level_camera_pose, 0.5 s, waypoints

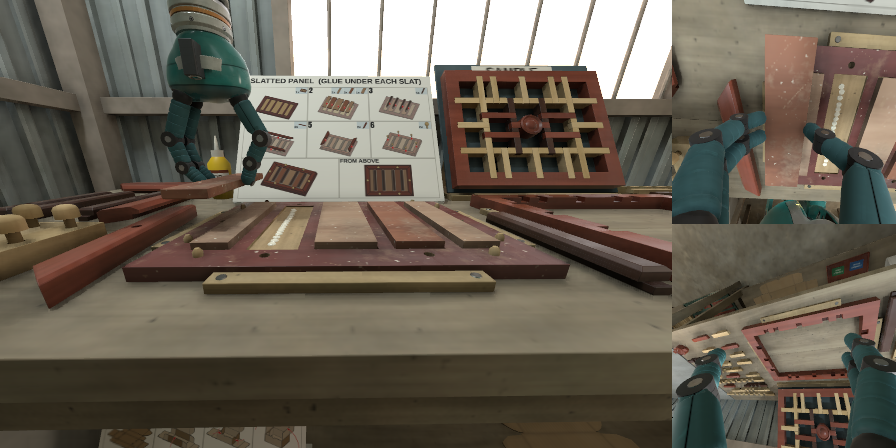R 428 -108 87, 24 94 24, -95 17 26, 126, tips 0 -75 146, 12 74 147, -12 74 147. L -148 24 303, 0 100 1, 100 0 2, 40, tips 0 30 145, 12 -27 147, -12 -27 147. Base. Head 14 17. Camera 94, 0 30 96, 100 0 0
R607473272524594524405517526126t500500500i500500500m500500500 L463506326500600501600500502040t500500500i500500500m500500500 B500500500 E500500

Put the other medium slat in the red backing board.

L484511319500600501600500502025t500489497i500508498m500508498
